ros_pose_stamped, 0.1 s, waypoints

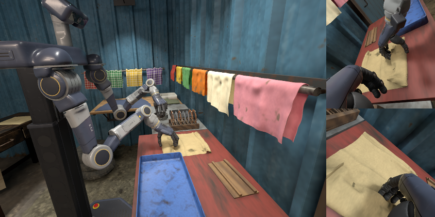R 475 -11 837, 3 0 -100, 100 -1 3, 63, tips 15 8 125, 21 86 125, 4 86 125, -12 86 121, -28 91 109. L 456 204 937, 4 -8 -100, -42 90 -9, 30, tips 15 -24 124, 24 -69 125, 6 -70 125, -10 -40 66, -22 -39 60. Base. Camera 384 -801 1290, 9 95 -29, 99 -11 -5
right_pose: {position: {x: 0.4754, y: -0.0111, z: 0.8372}, orientation: {x: 0.709, y: 0.705, z: 0.009, w: 0.012}}
right_gripper: {position: 0.0630}
right_thumb: {thumb_x: 0.0153, thumb_y: 0.0076, thumb_z: 0.1246}
right_index: {index_x: 0.0209, index_y: 0.0857, index_z: 0.1253}
right_middle: {middle_x: 0.0039, middle_y: 0.0857, middle_z: 0.1252}
right_ring: {ring_x: -0.0124, ring_y: 0.0863, ring_z: 0.1213}
right_little: {little_x: -0.0282, little_y: 0.0905, little_z: 0.1088}
left_pose: {position: {x: 0.4558, y: 0.2040, z: 0.9375}, orientation: {x: -0.217, y: 0.975, z: -0.043, w: 0.010}}
left_gripper: {position: 0.0300}
left_thumb: {thumb_x: 0.0145, thumb_y: -0.0245, thumb_z: 0.1243}
left_index: {index_x: 0.0241, index_y: -0.0692, index_z: 0.1252}
left_middle: {middle_x: 0.0064, middle_y: -0.0698, middle_z: 0.1253}
left_ring: {ring_x: -0.0103, ring_y: -0.0404, ring_z: 0.0658}
left_little: {little_x: -0.0217, little_y: -0.0393, little_z: 0.0595}
base: {forward: 0.0000, left: 0.0000, turn_left: 0.000}

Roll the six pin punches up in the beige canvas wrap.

right_pose: {position: {x: 0.4748, y: -0.0115, z: 0.8407}, orientation: {x: 0.708, y: 0.704, z: 0.045, w: 0.049}}
right_gripper: {position: 0.0626}
right_thumb: {thumb_x: 0.0155, thumb_y: 0.0082, thumb_z: 0.1246}
right_middle: {middle_x: 0.0039, middle_y: 0.0859, middle_z: 0.1253}
right_ring: {ring_x: -0.0124, ring_y: 0.0859, ring_z: 0.1213}
right_little: {little_x: -0.0282, little_y: 0.0907, little_z: 0.1089}
left_pose: {position: {x: 0.4559, y: 0.2036, z: 0.9375}, orientation: {x: -0.222, y: 0.974, z: -0.045, w: 0.004}}
left_gripper: {position: 0.0297}
left_thumb: {thumb_x: 0.0146, thumb_y: -0.0243, thumb_z: 0.1243}
left_index: {index_x: 0.0241, index_y: -0.0683, index_z: 0.1252}
left_middle: {middle_x: 0.0064, middle_y: -0.0694, middle_z: 0.1252}
left_ring: {ring_x: -0.0104, ring_y: -0.0405, ring_z: 0.0655}
left_little: {little_x: -0.0211, little_y: -0.0394, little_z: 0.0585}
base: {forward: -0.0002, left: 0.0001, turn_left: 0.000}
